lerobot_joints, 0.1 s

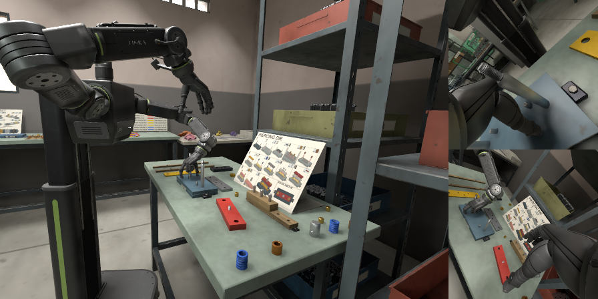R joints 144 77 -119 119 114 -69 -3, 423 -260 369, 0 0 -100, 70 71 0, 81, tips 13 -10 103, 18 89 104, 3 90 105, -11 90 102, -24 88 86. L joints 82 34 -109 94 121 -71 -106, 394 97 49, 1 -3 -100, 90 43 0, 70, tips 13 2 105, 20 -81 106, 5 -80 105, -8 -34 55, -18 -33 49. Torso joints 750. Base. Camera 451 -957 372, 11 98 -18, 99 -10 4
{"right_j1.pos": 144.1, "right_j2.pos": 77.1, "right_j3.pos": -118.7, "right_j4.pos": 119.2, "right_j5.pos": 113.9, "right_j6.pos": -68.5, "right_j7.pos": -3.5, "right_grip.pos": 100, "right_thumb_x.pos": 12.6, "right_thumb_y.pos": -10.4, "right_thumb_z.pos": 103.3, "right_index_x.pos": 17.7, "right_index_y.pos": 89.0, "right_index_z.pos": 104.3, "right_middle_x.pos": 3.3, "right_middle_y.pos": 89.7, "right_middle_z.pos": 105.3, "right_ring_x.pos": -10.5, "right_ring_y.pos": 90.0, "right_ring_z.pos": 102.2, "right_little_x.pos": -23.7, "right_little_y.pos": 87.9, "right_little_z.pos": 85.7, "left_j1.pos": 82.4, "left_j2.pos": 33.8, "left_j3.pos": -109.4, "left_j4.pos": 94.3, "left_j5.pos": 120.5, "left_j6.pos": -71.2, "left_j7.pos": -106.5, "left_grip.pos": 87, "left_thumb_x.pos": 13.0, "left_thumb_y.pos": 2.2, "left_thumb_z.pos": 104.8, "left_index_x.pos": 20.1, "left_index_y.pos": -81.0, "left_index_z.pos": 105.7, "left_middle_x.pos": 5.2, "left_middle_y.pos": -80.5, "left_middle_z.pos": 105.2, "left_ring_x.pos": -8.5, "left_ring_y.pos": -34.3, "left_ring_z.pos": 55.3, "left_little_x.pos": -18.0, "left_little_y.pos": -33.4, "left_little_z.pos": 49.2, "t1.pos": 750.0, "forward.pos": 0.0, "left.pos": 0.0, "turn_left.pos": 0.0}

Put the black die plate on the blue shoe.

{"right_j1.pos": 144.2, "right_j2.pos": 77.1, "right_j3.pos": -118.7, "right_j4.pos": 119.1, "right_j5.pos": 113.9, "right_j6.pos": -68.7, "right_j7.pos": -3.5, "right_grip.pos": 100, "right_thumb_x.pos": 12.5, "right_thumb_y.pos": -10.3, "right_thumb_z.pos": 103.3, "right_index_x.pos": 17.8, "right_index_y.pos": 89.0, "right_index_z.pos": 104.3, "right_middle_x.pos": 3.3, "right_middle_y.pos": 89.6, "right_middle_z.pos": 105.3, "right_ring_x.pos": -10.6, "right_ring_y.pos": 89.9, "right_ring_z.pos": 102.2, "right_little_x.pos": -23.7, "right_little_y.pos": 87.8, "right_little_z.pos": 85.8, "left_j1.pos": 87.7, "left_j2.pos": 35.4, "left_j3.pos": -109.9, "left_j4.pos": 98.0, "left_j5.pos": 123.6, "left_j6.pos": -72.1, "left_j7.pos": -104.4, "left_grip.pos": 88, "left_thumb_x.pos": 13.0, "left_thumb_y.pos": 2.1, "left_thumb_z.pos": 104.8, "left_index_x.pos": 20.0, "left_index_y.pos": -81.3, "left_index_z.pos": 105.6, "left_middle_x.pos": 5.2, "left_middle_y.pos": -80.7, "left_middle_z.pos": 105.2, "left_ring_x.pos": -8.5, "left_ring_y.pos": -34.3, "left_ring_z.pos": 55.3, "left_little_x.pos": -17.6, "left_little_y.pos": -33.4, "left_little_z.pos": 49.0, "t1.pos": 749.1, "forward.pos": 0.1, "left.pos": -0.2, "turn_left.pos": 0.0}
